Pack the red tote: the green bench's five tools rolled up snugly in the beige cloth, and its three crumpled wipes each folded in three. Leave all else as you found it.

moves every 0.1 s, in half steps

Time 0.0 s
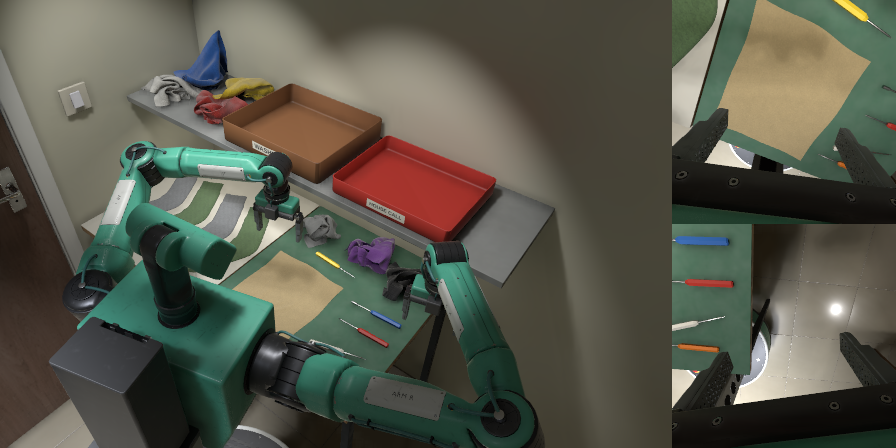C541 R560743438499600499593500463110e568687345 L466743515500600499593500463110e375698534

R498498499 L498498499
L493486497501502498500
L486468493505506497500
L479452490507510494500
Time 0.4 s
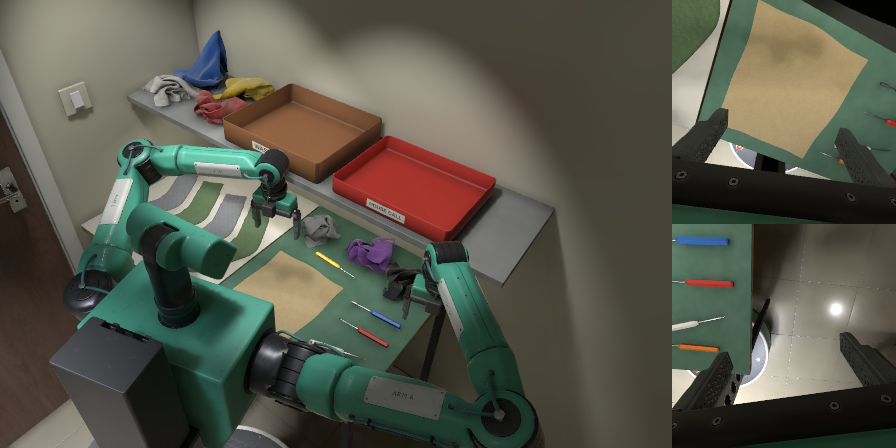C541 R560743438499600499593501463110e568687345 L464738514501600502592500460110e374697533

L477442489509512494500
L474436488509512494500
L473430488510514491500
L470426486512516491500
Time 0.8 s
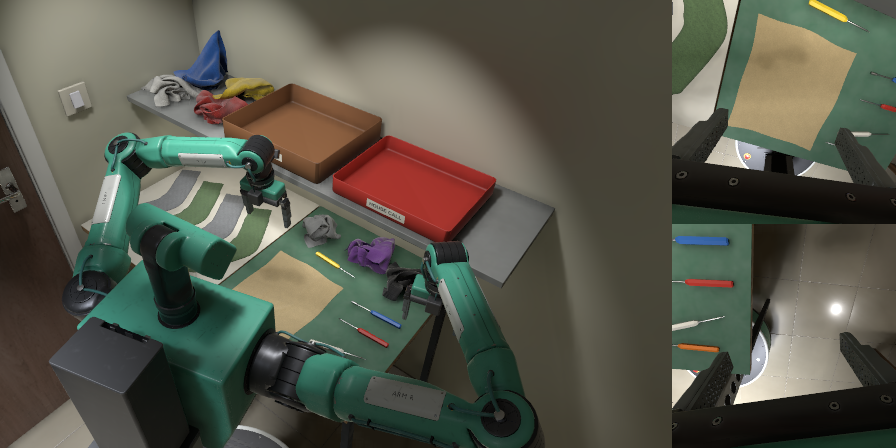C541 R560743438499600499593501463110e568687345 L459724512508599509587497450110e368691531

L468420485512516491500e468462485
L468416485512516491500e467462483
L468414485512518491500e467466483
L468416485512518491500e459454473
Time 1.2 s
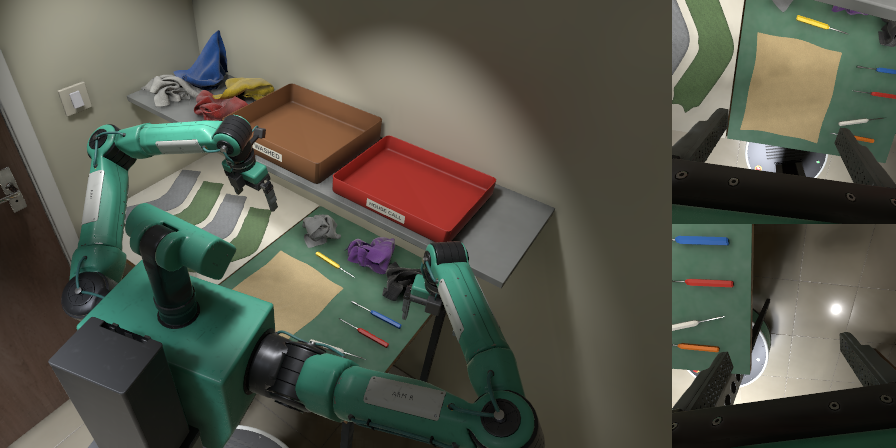C541 R560743438499600499593501463110e568687345 L453705509517597517579497439110e361683528

L467414483512518489500e453446466
L467414481512516489500e461460472
L467416483512516491500e470472478
L470420486512516491500e475478481
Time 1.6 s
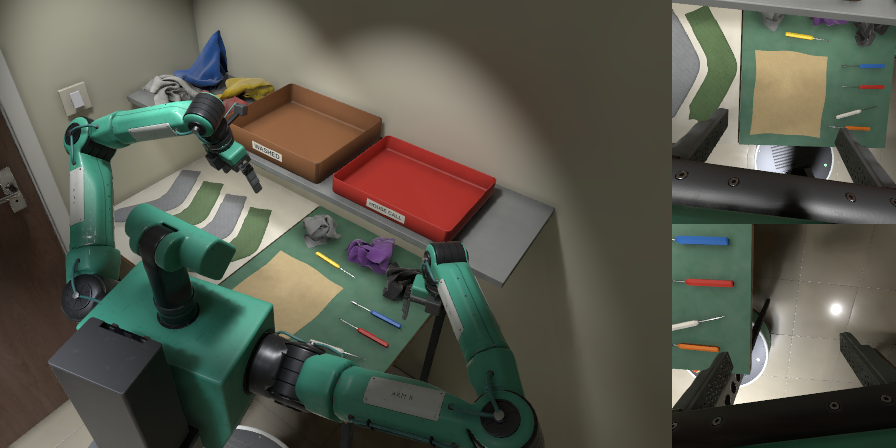C541 R560743438499600499593501463110e568687345 L446687505527594523570497429110e352673521

L472422486510516491500e474474477
L472430486511514493500e466466469
L474436486511512493500e468470470
L476440487508512492500e479482480
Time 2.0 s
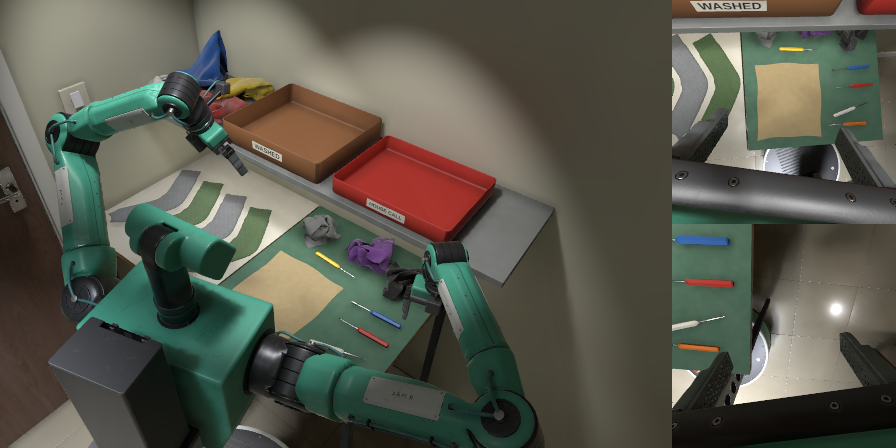C541 R560743438499600499593501463110e568687345 L441672503535590527562499422110e345667515

L479448490507510494500
L486466495505506497500
L493486497
hold
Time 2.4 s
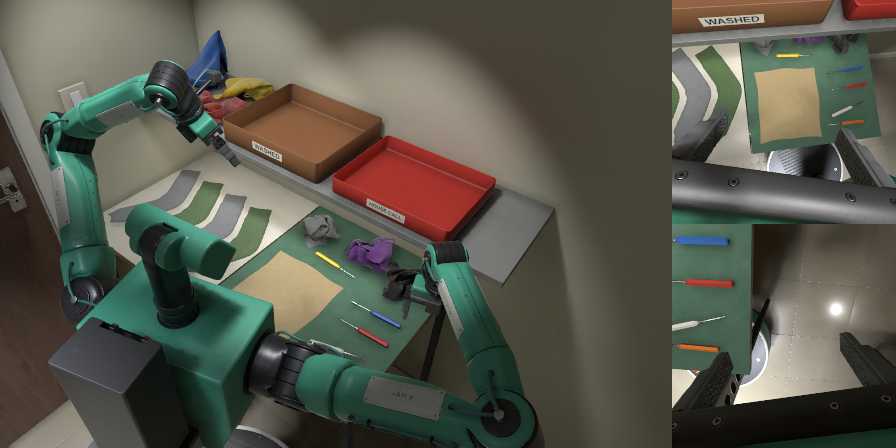C541 R560743438499600499593501463110e568687345 L439666502538588528559500419110e343665513

hold
hold
hold
L495498497
L493498497
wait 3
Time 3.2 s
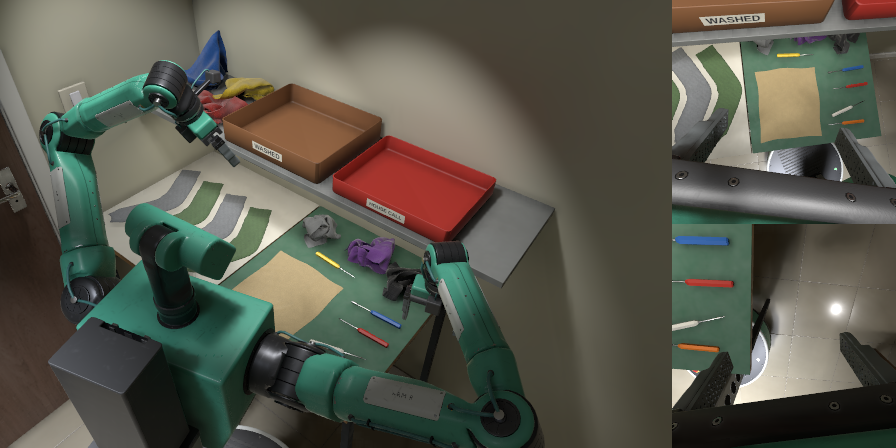C541 R560743438499600499593501463110e568687345 L438666502538588528559500419110e343665513

B497500494
B489501480
B478503463
B470505449
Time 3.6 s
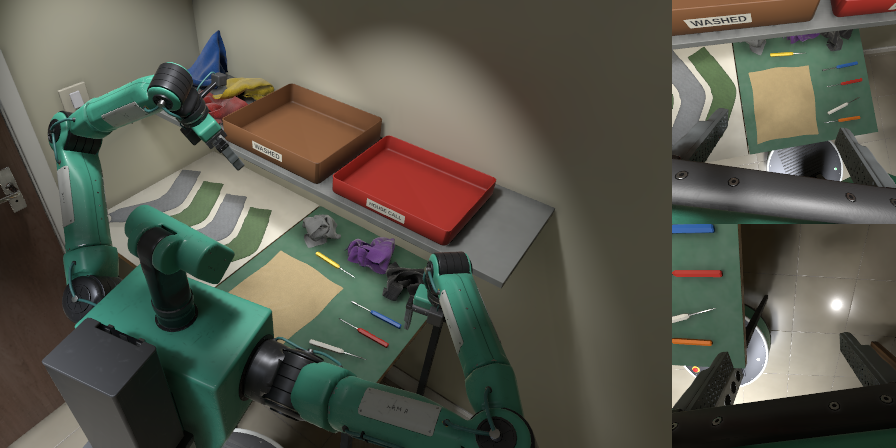C541 R561743426499600499590501457110e562687332 L443666498539589525554500416110e348665514

B466506441
B466506441
B470505448
B478503460
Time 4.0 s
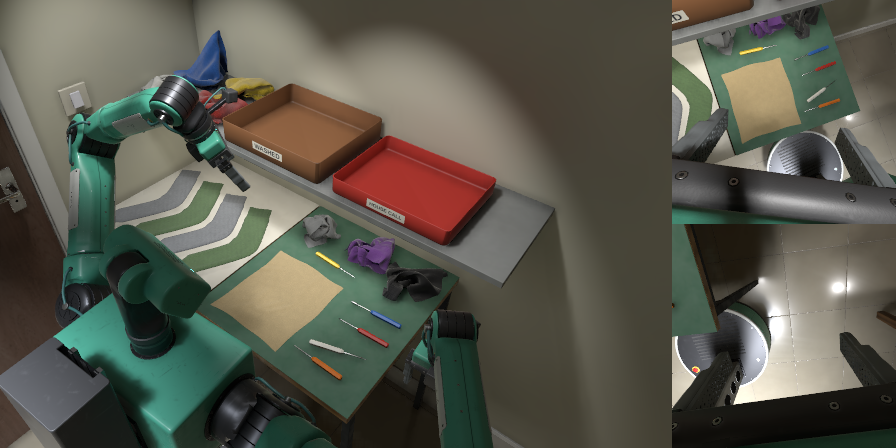C541 R555742389499600500582501442110e541687297 L451665478543588519539501408110e361665513

B488502477
hold
hold
hold
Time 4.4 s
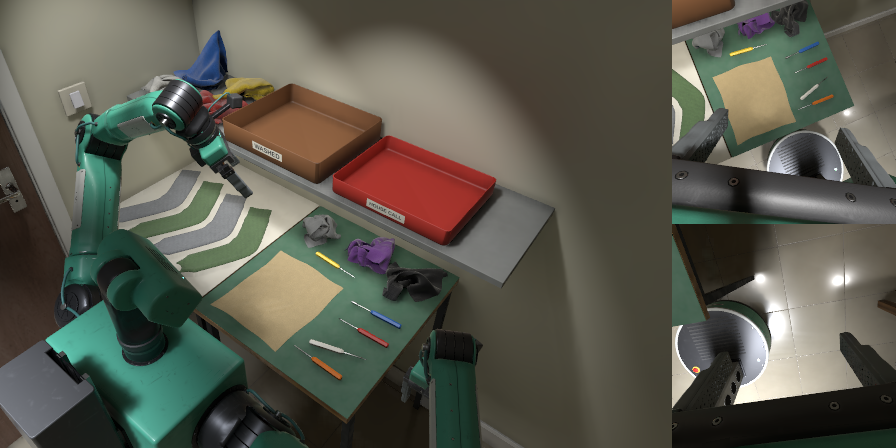C541 R553743381499600500579501439110e536687290 L453666476544588517535500406110e364665512

L495498495
hold
hold
hold
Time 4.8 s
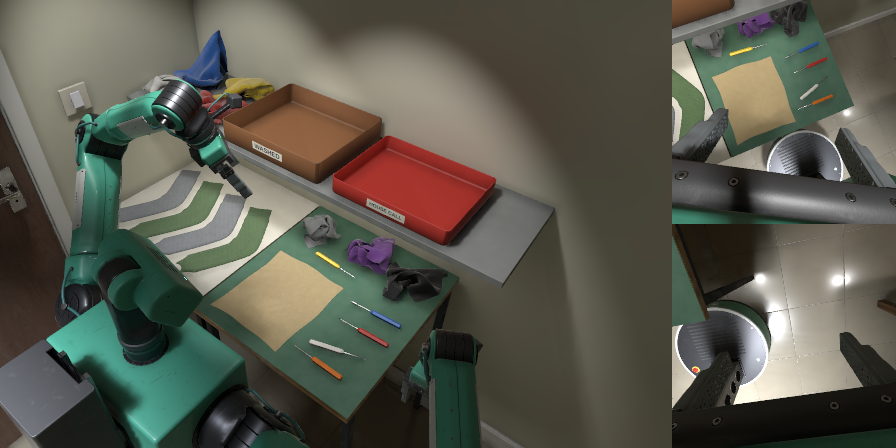C541 R553743381499600500579501439110e535687290 L452666475544588517535500406110e364665512

hold
R490504509500506500500 L497514505498492500500
R483508516500510500500 L497530507496484501495
R481510523500514500500 L498538511494480499500
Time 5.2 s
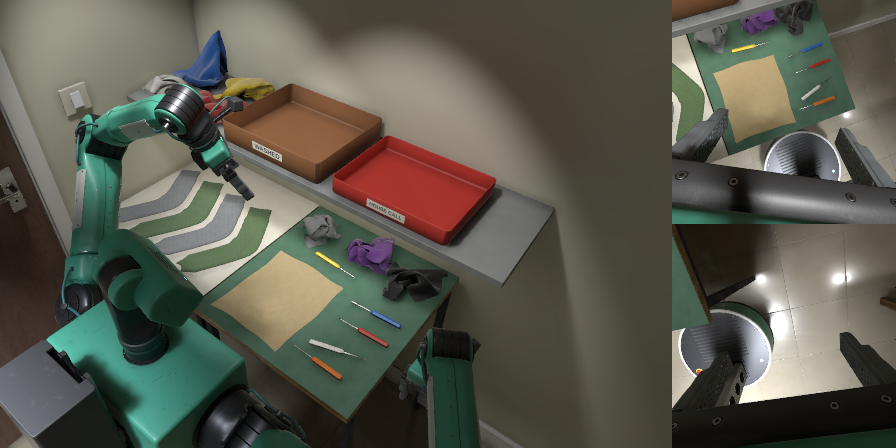C541 R552744383499600500577501436110e537687291 L453669476542589518541499409110e363666513

R479512525500514500500 L499540513494478499492
R475514526500516500500 L499544513494478501500
R476514528502516500500 L500544510494476501496
R476514530502516500500 L499548513492476500500e493510506
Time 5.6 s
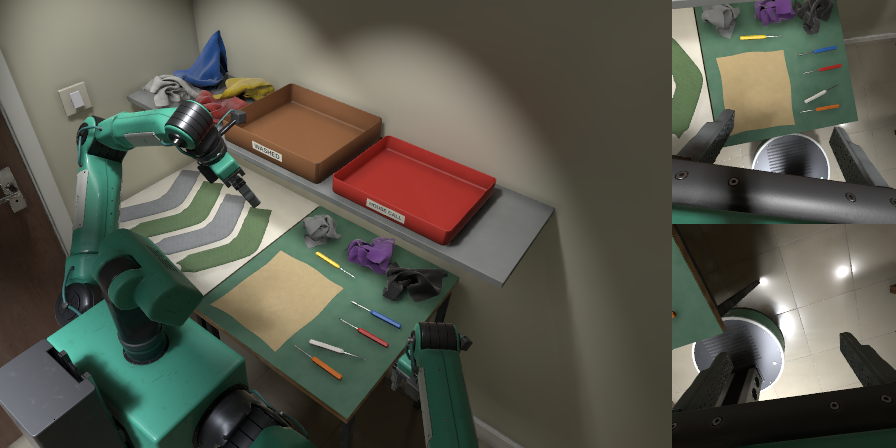C541 R547747389499600500569500427110e540684297 L453679479538590521556495417098e363668515

R474516531500518500500 L499550513492474500496e491512506
R471516534500520500500 L499552515492472500500e496512507
R471518535500520500497 L500556516492472502496
R473518535502520500500 L500558516492470502500
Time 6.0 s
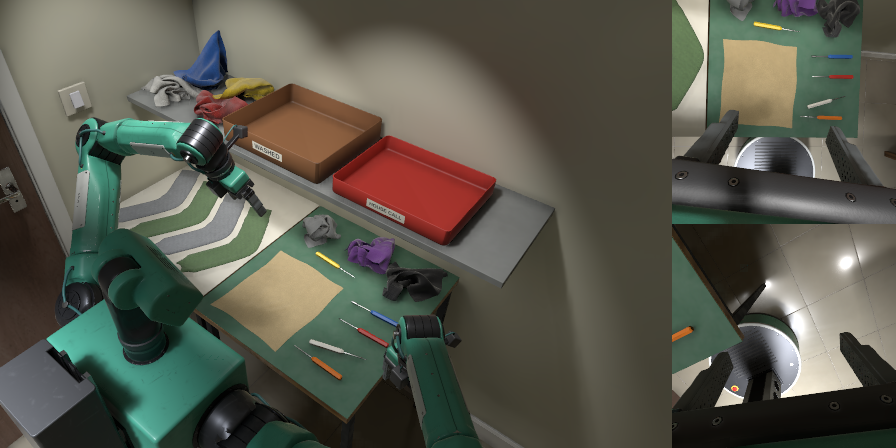C541 R542751396499600499557500418108e542676306 L454691482533592523572491431090e361671516

R471518535502520500500 L502558516490468500496
R469518536502522500500 L501558514490468500500
R470520538500522500500 L500562516492468500496
R468520540500522500500 L500564516492468500500e502516508
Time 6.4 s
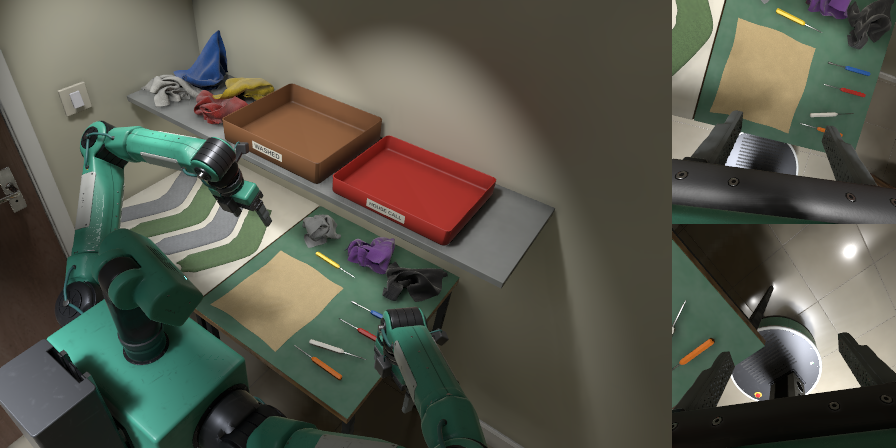C541 R536756404499600499543500410107e543667318 L455705486527593524587488452082e362675519

R468520540502522500500 L500564516490468500495e502516508
R468520538502524500500 L500564516490466500500e507518511
R468522538502524500500 L501564514490466500496e511520512
R466522541500524502500e509486572 L502566516490466502500e511522512
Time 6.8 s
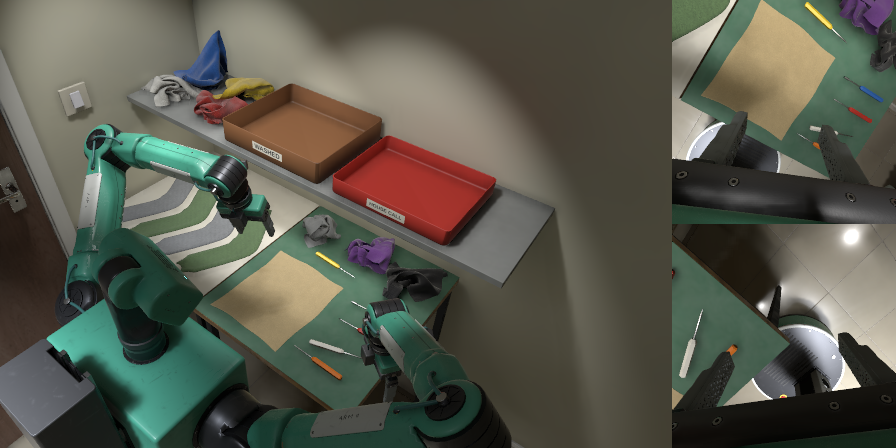C541 R529761413500600500526500403107e543659334 L455719490520595523596486477073e363679521

R466522541500522502497e518506566 L502566516490466502495
R468522540502522500500e521512563 L503566514490466500500
R468522540502524500500e519512563 L501566514490466500496
R468520540502524500500e517516564 L501566514490466500500
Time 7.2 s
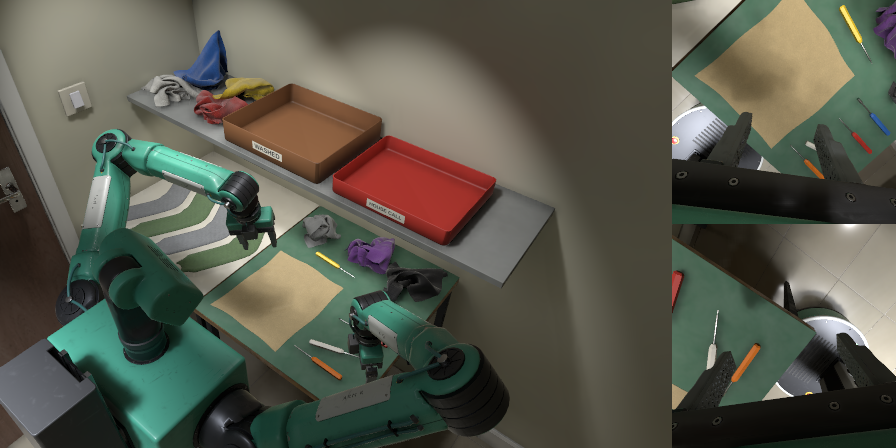C541 R522766423500600500508500400104e547660348 L456735493513597520599486504064e365684523

R468520538500524500500e517518562 L502564516492466500496
R470520538500522502500e516520560 L503562514492466500500
R470522538502522501497e516522558 L503560514490468502495
R471520535502522500497e513526556 L503560514490468502500
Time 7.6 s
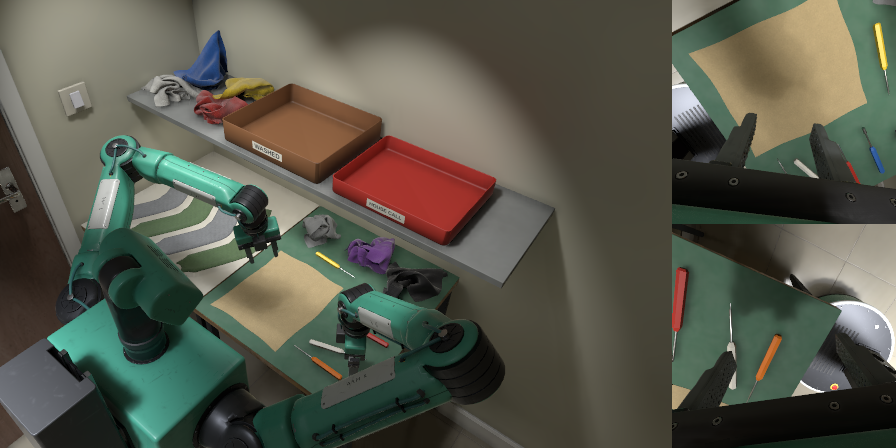C541 R516771431499600500490500400101e550664362 L457749497507599515595489530055e368690526

R471518535500522500500e513528556 L503558514492468500497
R471518535500520500500e512530553 L501556512492470500500
R471518534502520500500e512532551 L503554512492472500496
R474518531502518500500e511534547 L503554512492472500500
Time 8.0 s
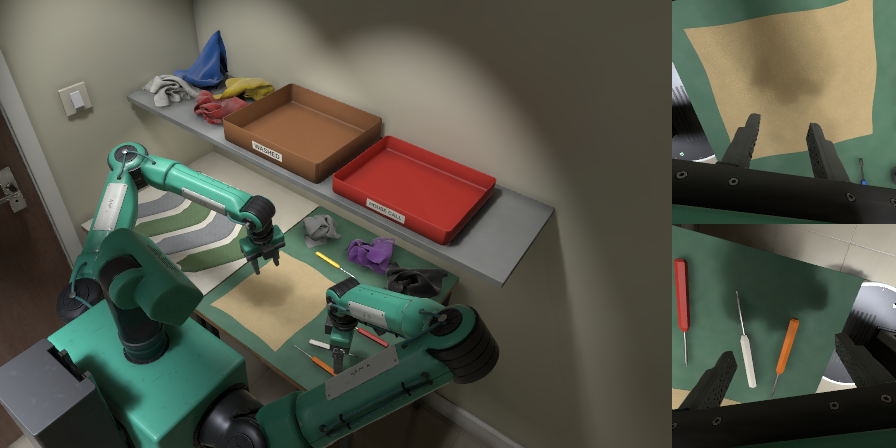C541 R510775439500600500474500403101e552670373 L458762500503599510585492552048e370696528

R476516530500518500500e511534545 L502550510494474499497
R476516528500518500500e510534541 L502548510494476501500
R478514528502518501500e513542536 L502544510492476502497
R479514525502516500500e518552531 L502542508494476499500
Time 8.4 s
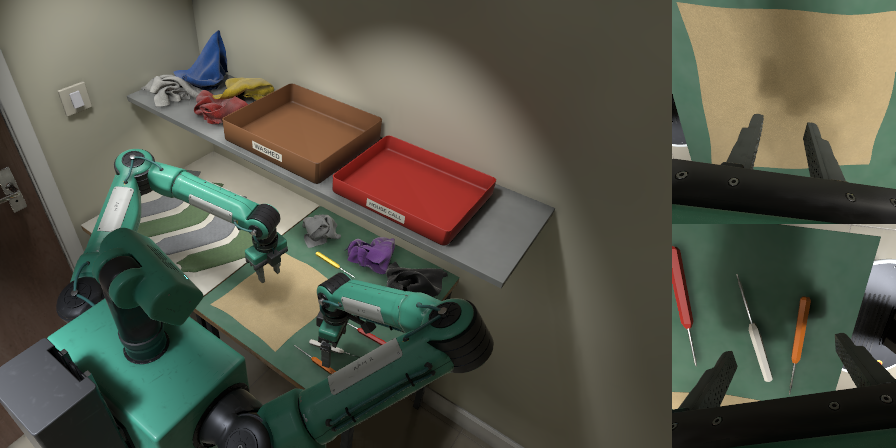C541 R505779446500600500461500408101e554678382 L458773503501600504573497568042e371702529

R481512523500514500500e519560528 L502540508494478499500
R482512521500512500500e518560525 L504536507494480501500
R486510518502512501500e513548520 L503532505496482501500
R492504508e507530511 L500520502
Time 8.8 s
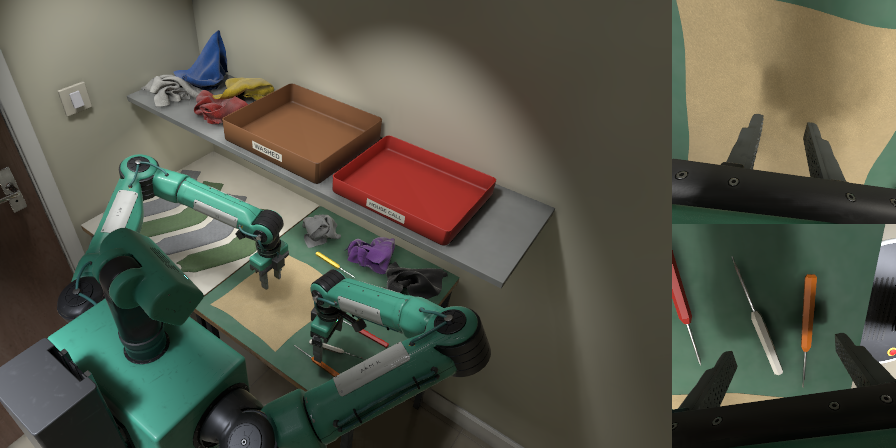C541 R501782451500600500452500412101e558689387 L459782504500600500561500579042e372707530

R496500501500502500500e505512503 L498504499500498500497
L500496498500500500497
hold
hold
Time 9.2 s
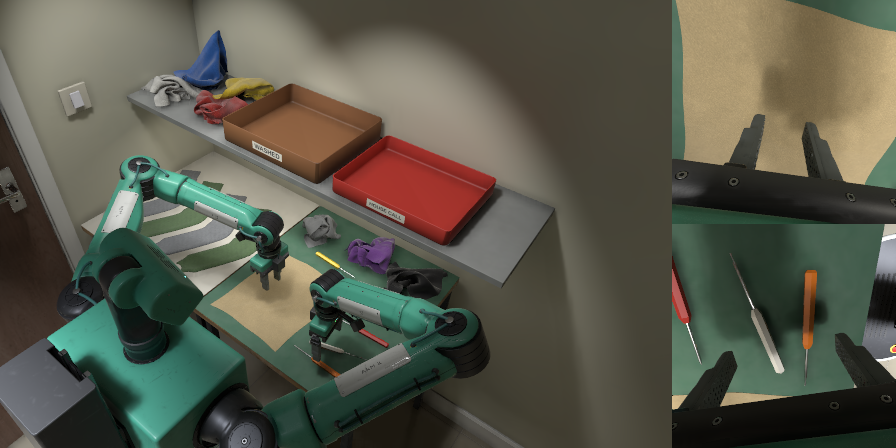C541 R501782451500600500451500413101e558691388 L459783504500600500561500579039e372707530

hold
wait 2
L501498496
hold
hold
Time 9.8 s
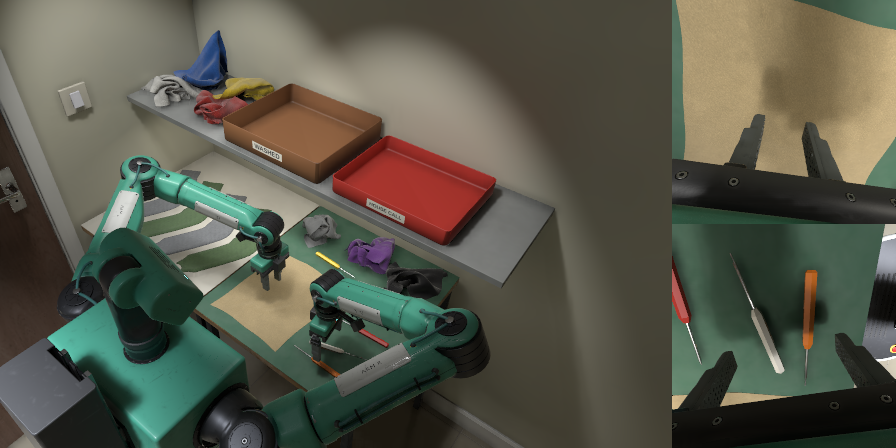C541 R501782451500600500451500413101e558691388 L460782504500600500561500579039e373707530

hold
R500498498
R503496497
R509496496501502498500
R517494494501502496500
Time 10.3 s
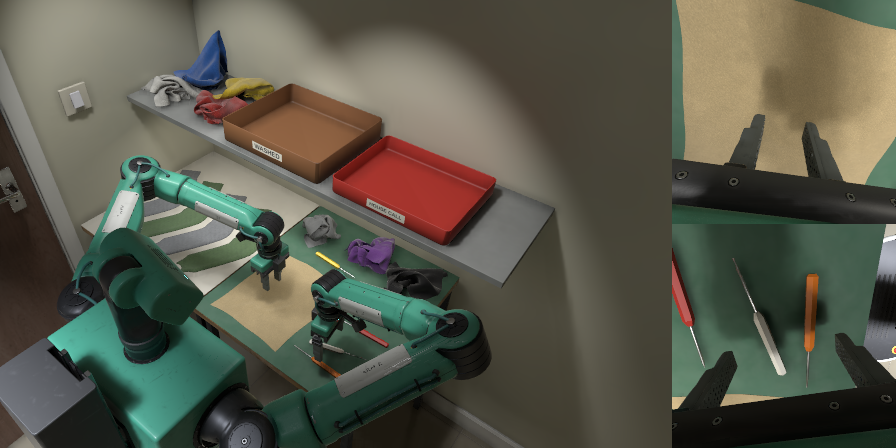C541 R503782451501600500451501413101e558690387 L460783504500600500561500579039e373707530

R524492490499502494500e499486488
R534488488498504492500e500480482
R540486485500506492500e498478476
R547484481500506490500e499474469
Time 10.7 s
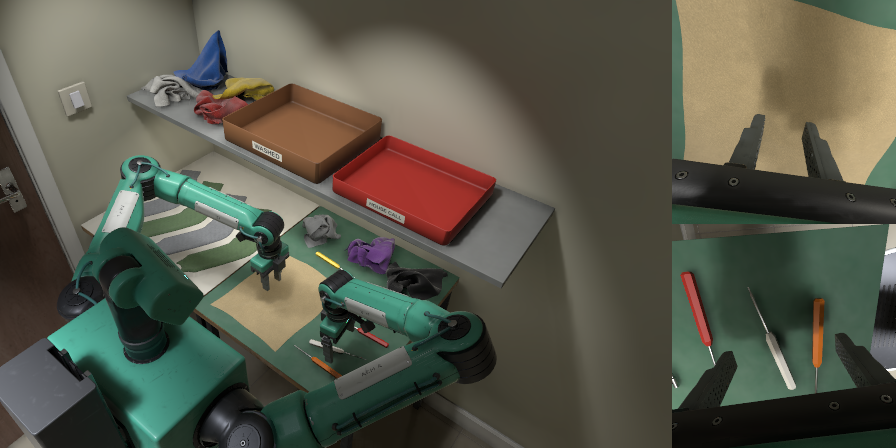C541 R511780448506600500448503415101e558686382 L460783504500600500561500579039e373707530

R553480479499508488500e499474467
R558476476499508488500e496472464
R561476469499510488500e494470458
R564472465499510486500e495470452
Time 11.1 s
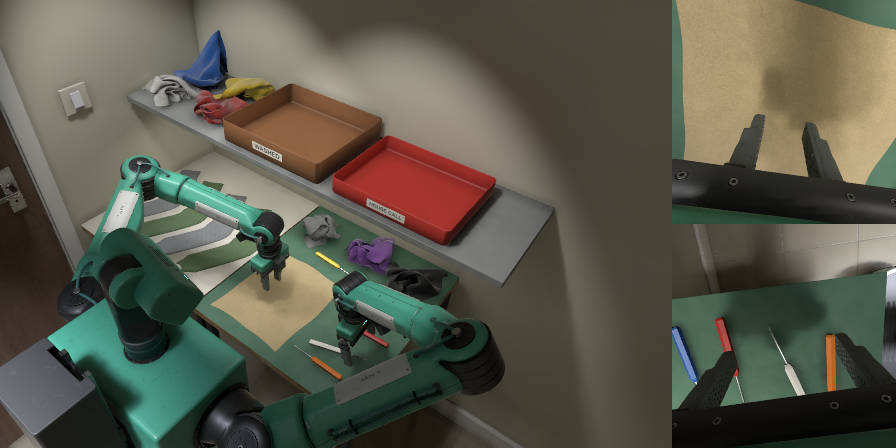C541 R524775443515599498442507419101e557680373 L460783504500600500561500579039e372707530

R567468462499512486500e494472448
R570466457499512488500e491470443
R571466451497514488500e490470439
R569464445497514488500e487474437
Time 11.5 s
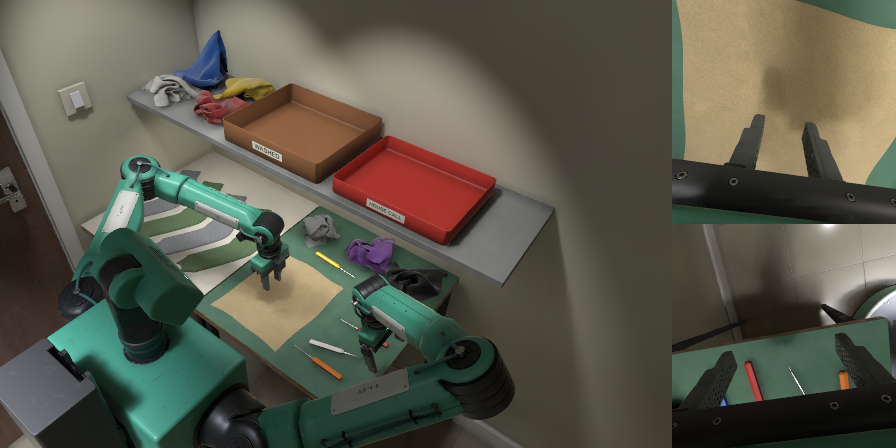C541 R539768433523597495436512424101e556673359 L460782504500600500561500579039e372707530

R566464441499516488500e486478431
R563464436499516488500e485482428
R558466431500516490500e485486426
R553468430501516494500e482492424
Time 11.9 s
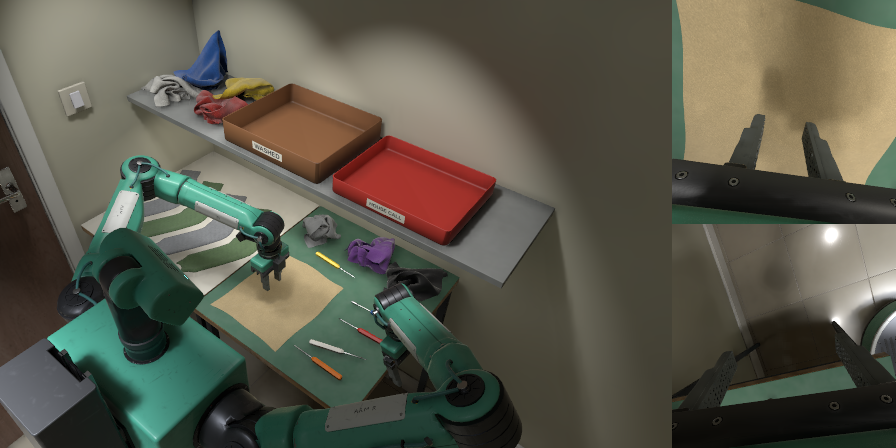C541 R553761419530595492428517432101e552669342 L460782504500600500561500579039e373707530

R549472427499518496500e482498424
R542476426499518496500e482504424
R536480426500516498500e482510424
R528486428502514500500e483518426 L498498500
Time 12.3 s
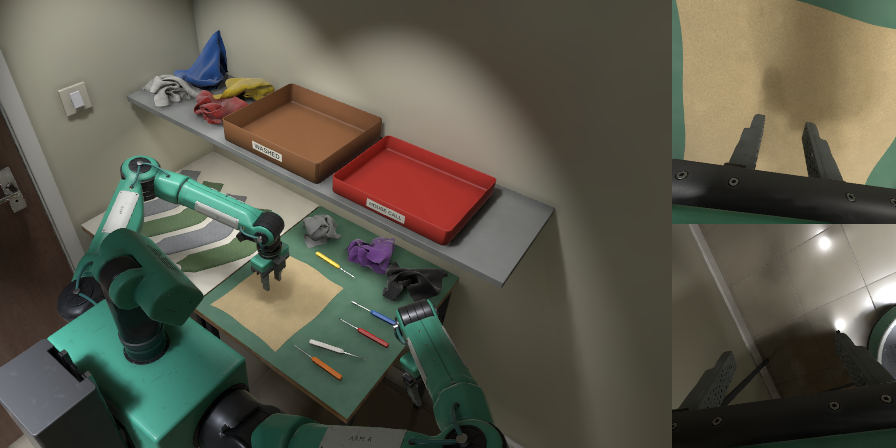C541 R562756403529595489421518442101e548671324 L460782504500600500561500579039e373707530

R521492431502514501500e483524428
R514498435503512505500e483530436
R507506441504510507500
R502510448504508507500
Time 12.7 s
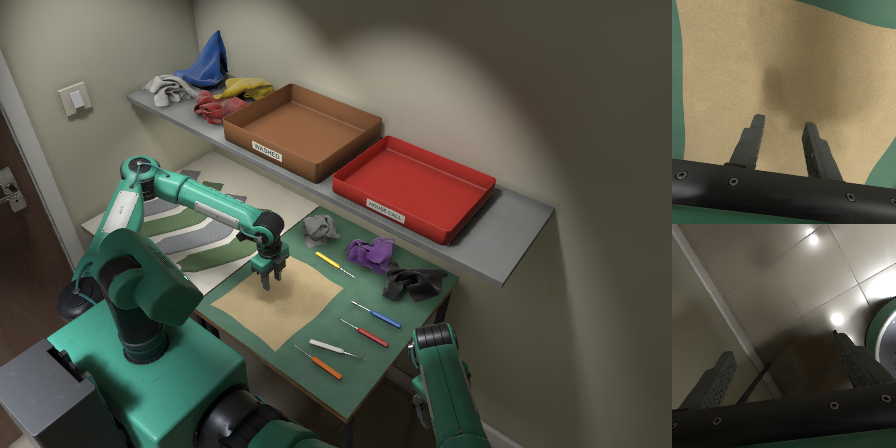C541 R565757390524597490415516449101e545679307 L460782504500600500561500579039e373707530

R496516456504506507500
R489518463502504510500e495546460
R485522473505502511500e498554466
R481524482505498511500e503562470
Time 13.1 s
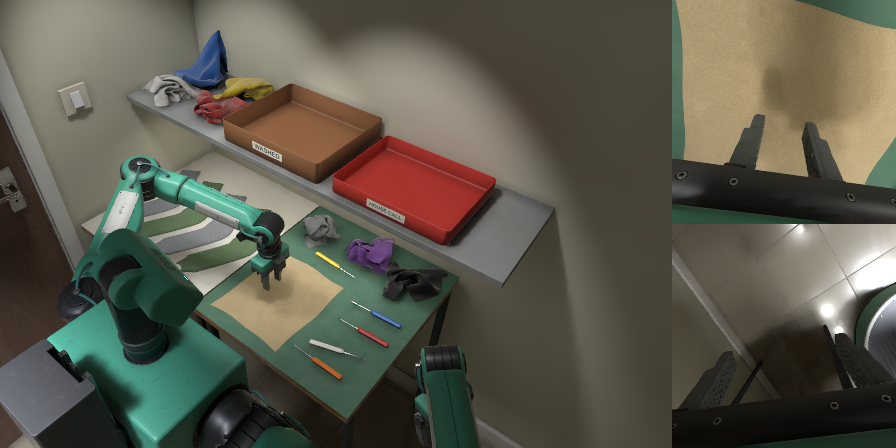C541 R563762383516598494413511451101e543690296 L460782504500600500561500579039e373707530

R479524489505496511500e507566478
R477524497505494511500e511566485
R472524504505492511500e515570492
R472522511505490511500e516568498
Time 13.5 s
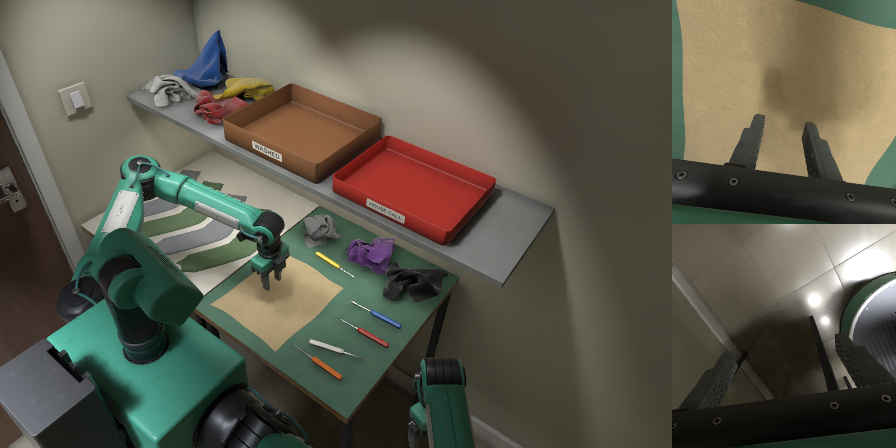C541 R558768383508600498415506447101e544704292 L460782504500600500561500579039e373707530

R471520517504488509500e518562506
R470518519504486507500e519560512
R471516523504484507500e521554518
R471512525502484508500e524548523
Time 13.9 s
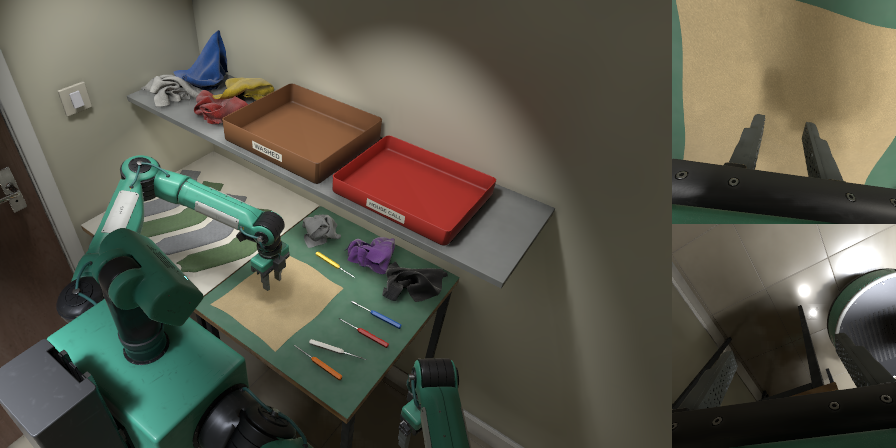C541 R552772388501600501422502438101e547715293 L460782504500600500561500579039e373707530

R469510526501484506500e525542527
R471506527501484504500
R471504527501484504500
R473504525500482502500e519526530 Le501502498
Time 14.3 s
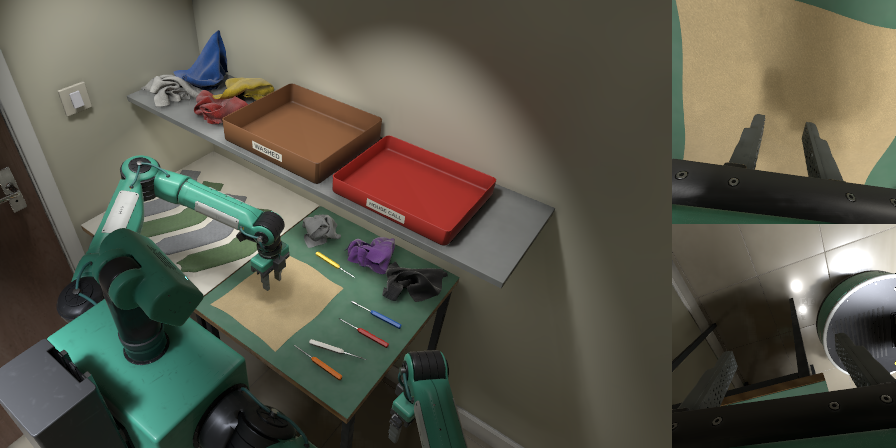C541 R546774394498600502430500429101e552724299 L460782504500600500561500579039e373707530

R475502524502482500500e519520530
R477498524502484500500e520516532
R478498522500486500500e520514532
R482496519498486500500e518510535
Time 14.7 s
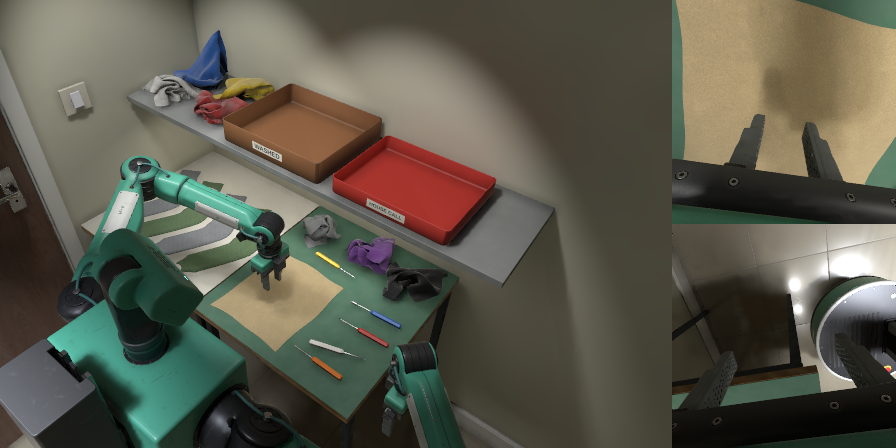C541 R542774399498600502439500421101e556727305 L460782504500600500561500579039e373707530

R483496516498486499500e517508529
R483496516500488498500e515504527
R487496513500490498500e512504526
R488494511500490498500e511502520
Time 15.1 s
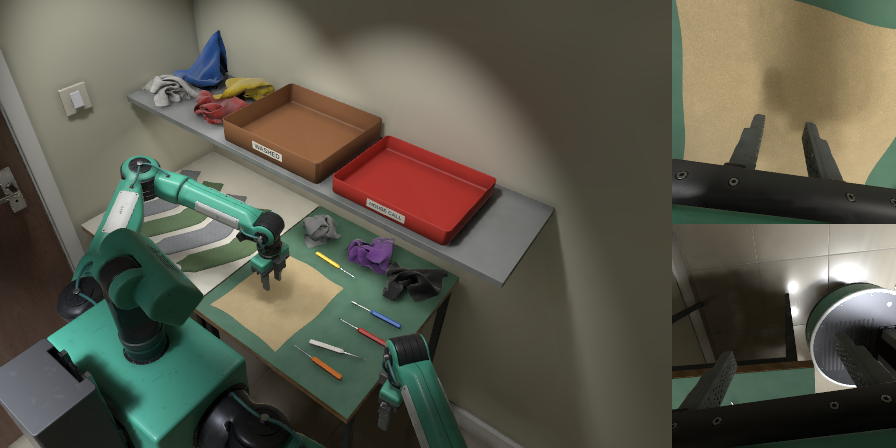C541 R539773402499600501447500415101e559728311 L460783504500600500561500579039e373707530

R490494509500492498500e509498521
R491496506500494498500
R493498506500496498500
R495498503500496500500
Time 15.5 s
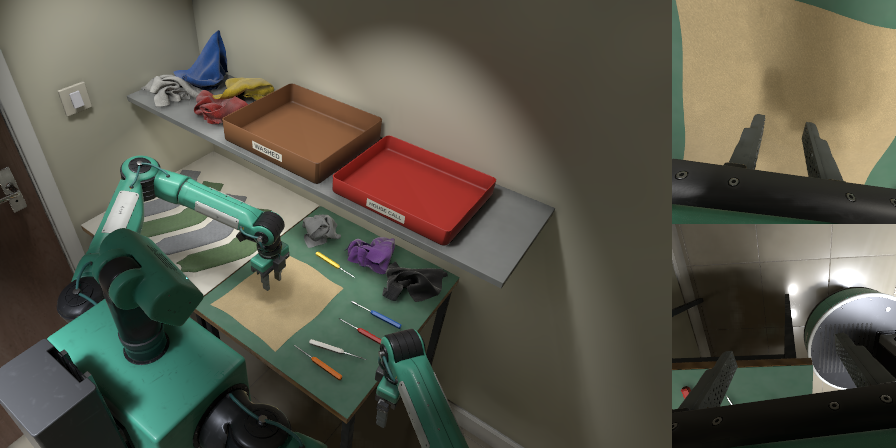C541 R538773404500600500450500413101e560728314 L460782504500600500561500579039e373707530

R496496501500498500500
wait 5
R496498499
hold
hold
hold
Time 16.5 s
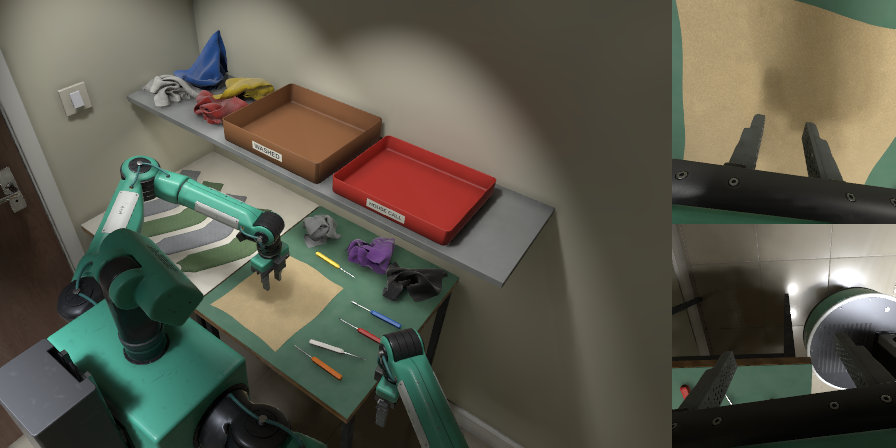C541 R537773404500600500451500413101e560728314 L460782504500600500561500579039e373707530

Le499514502
Le495538505
Le494560508
Le495564505
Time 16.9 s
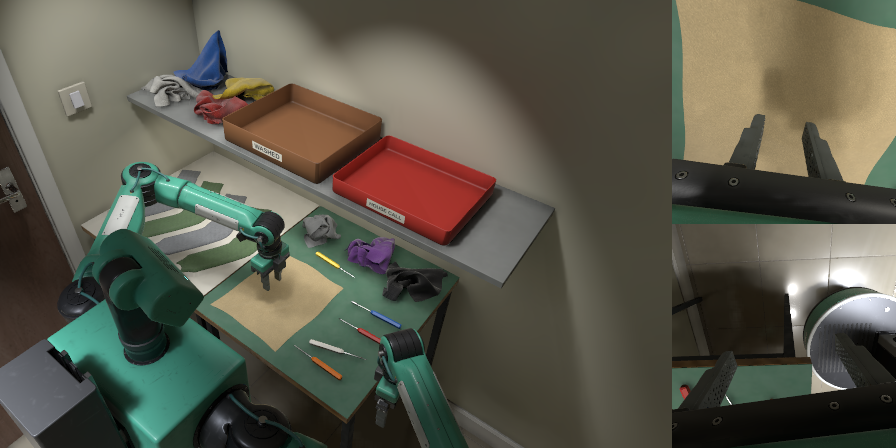C541 R537773404500600500451500413101e560728314 L460782504500600500561500579039e372715531

Re501500504 Le497564503
Re501496506 Le498566500
Le500564498
R498498499e501502504 Le501558498
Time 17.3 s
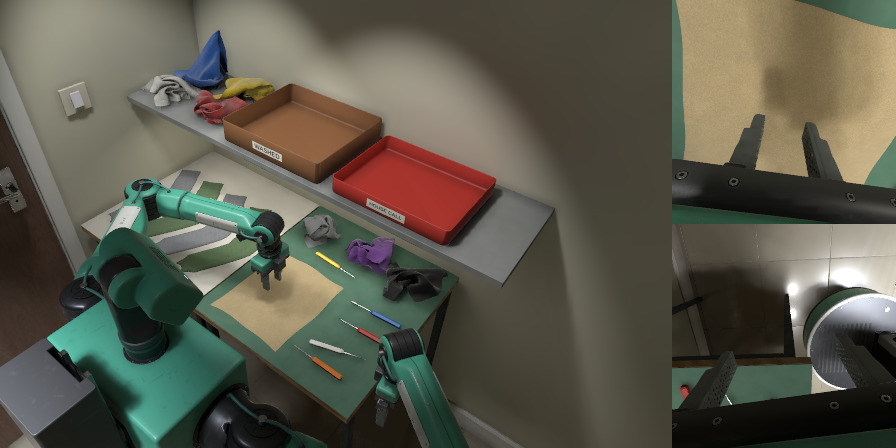C541 R537773404500600500451500413101e560727314 L460782504500600500561500579039e371729531

hold
hold
hold
hold
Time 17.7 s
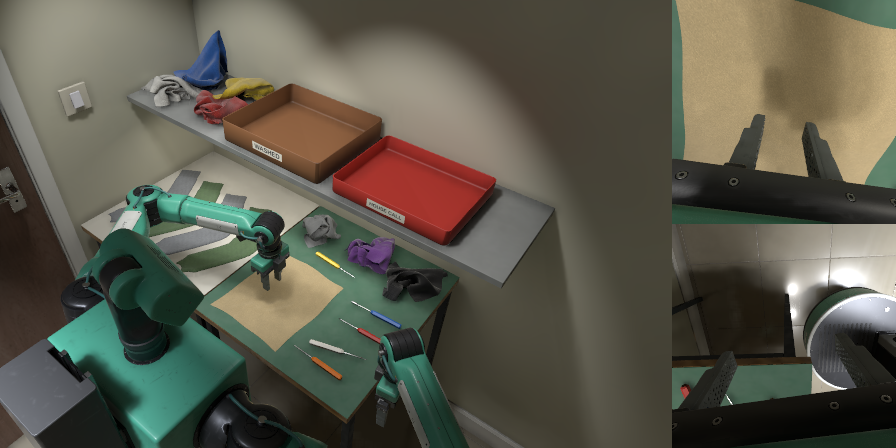C541 R537772404500600500451500413101e560727314 L460782504500600500561500579039e371732531

hold
R480500521 L513504513
R463500546 L529512526
R455502560 L539518534
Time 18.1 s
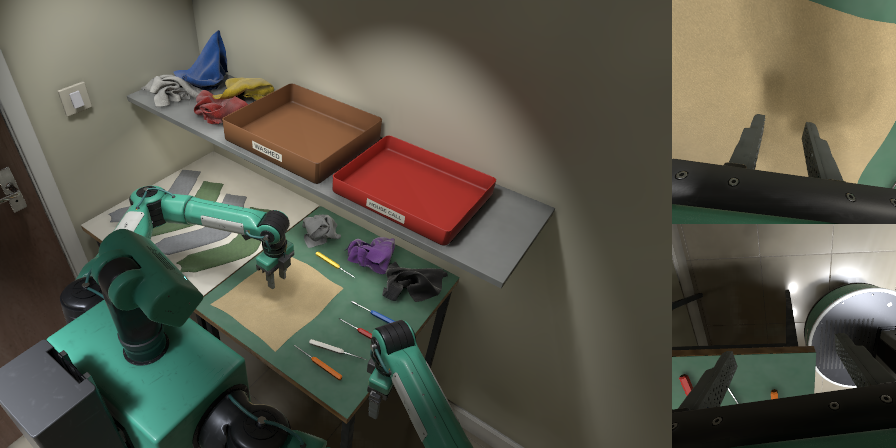C541 R532773410500600500451500413101e563729321 L464784508499600500561500579039e373732531

R451502563 L543518535
R448504566 L548516538
R448508568 L551514541
R446512568 L556514544
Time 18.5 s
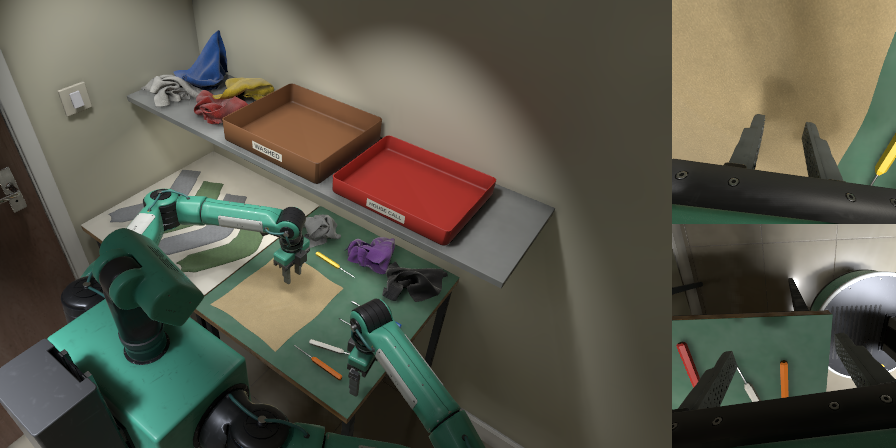C541 R521775425500600500451500413101e568734343 L475788517499600500561501579039e382734530

R446514566e503518602 L558512546
R449518563500500500500e498514597 L559508548501498498500
R452520559 L560504547501496498500
R455520554 L560502544500496498500
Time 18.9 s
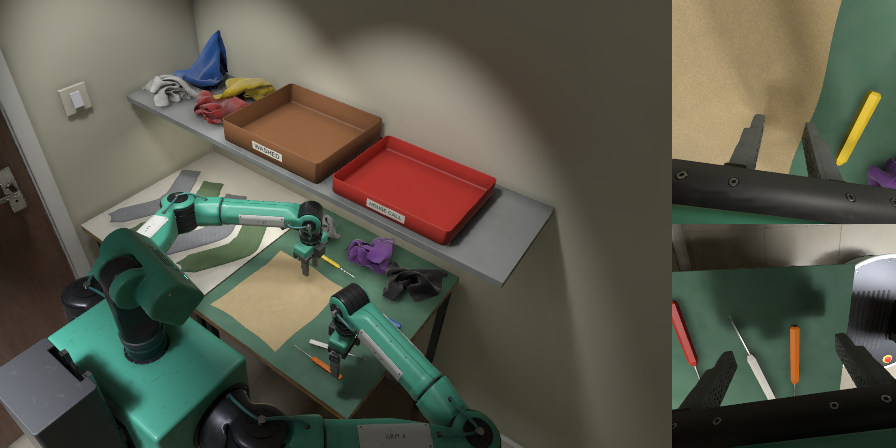C541 R511779439500600500451500413101e568738365 L489791528500600500559500580039e394735528

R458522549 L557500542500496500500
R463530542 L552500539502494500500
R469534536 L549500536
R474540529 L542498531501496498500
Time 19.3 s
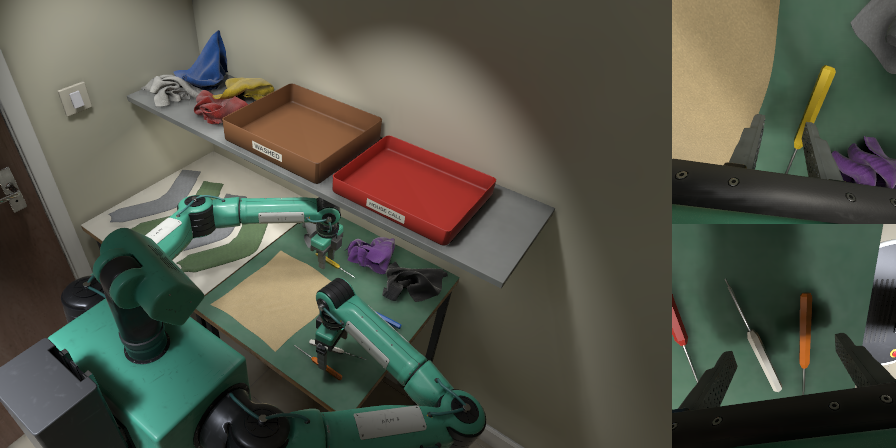C541 R503786448500600500451500413101e565743378 L501791536499600500557500582039e407734523

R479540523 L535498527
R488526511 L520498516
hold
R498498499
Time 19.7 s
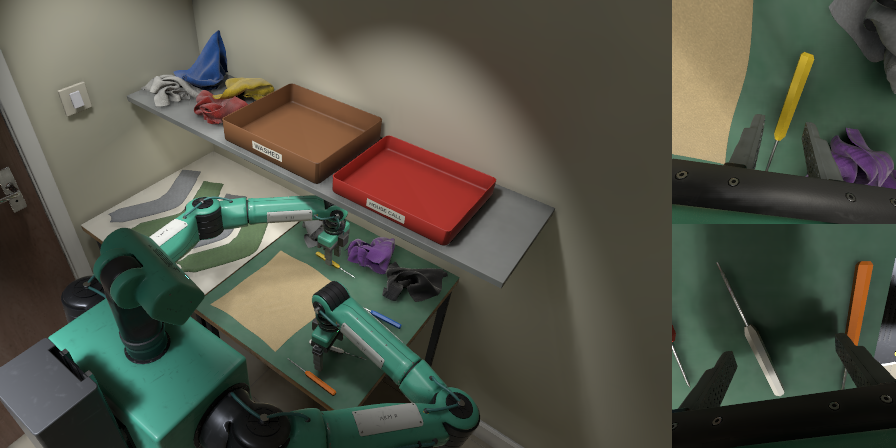C541 R501791450500600500451500413101e563746382 L505791539500600500556500583039e413734521

hold
hold
R504498507500496500487 L498502500
R506498515500490500470 L498506500500498500500
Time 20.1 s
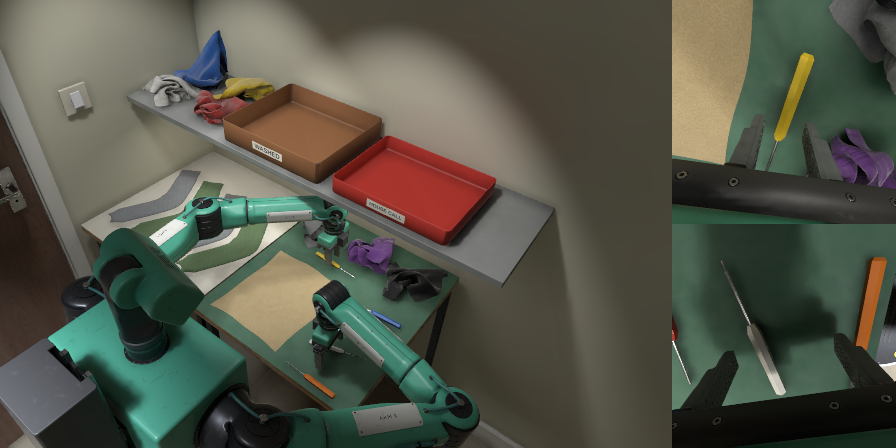C541 R502791452500600500453500412087e563746382 L504792539500600500556500583039e413734521

R507500519500488500500 L498508500
R507502519500486500477 L498510499
R506504515500486498500 L498510499
R503506512500488498492 L496512501
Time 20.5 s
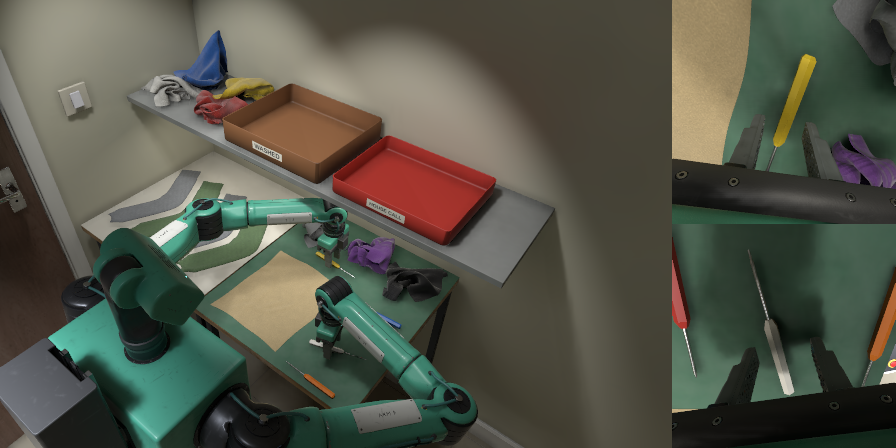C541 R503792455500600499462500407046e562746384 L504794539500600500555500583039e413735521

R502512510500492500500 L496512501
R501518506500494500495 L498510500
R501520504 L498508500
R500518502 L498506500
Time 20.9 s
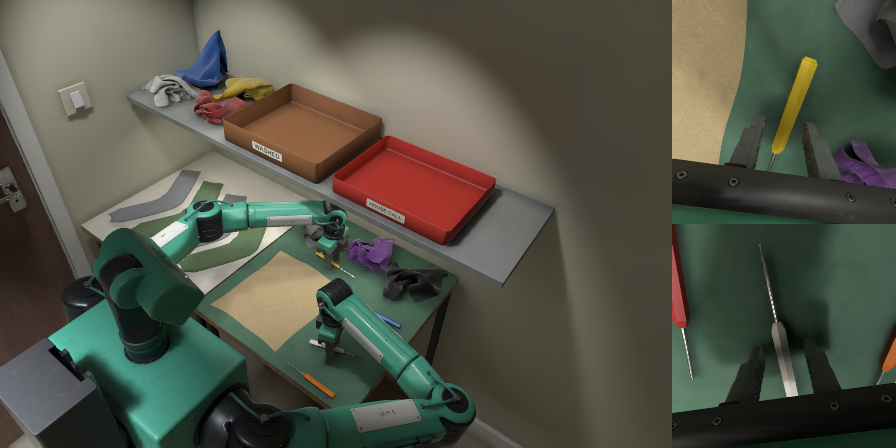C541 R504796457500600499466499406040e562748385 L504797540500600500555500583039e413736521

R500510500
hold
R498498499 L498498499
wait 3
R498498499500498500495 L498498499500498500495
